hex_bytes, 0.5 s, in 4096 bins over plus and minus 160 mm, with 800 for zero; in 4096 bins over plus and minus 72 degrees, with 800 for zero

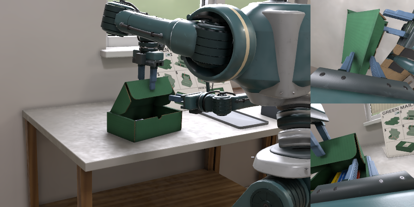R 85 343 1525, -70 6 71, 71 1 70, 27. L -21 290 1480, -1 100 0, 70 1 -71, 45. Base. Camera 465, 1 23 97, 100 -3 0

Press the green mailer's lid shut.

895AD76E8827797729B8380584585786E8068019AA800800800
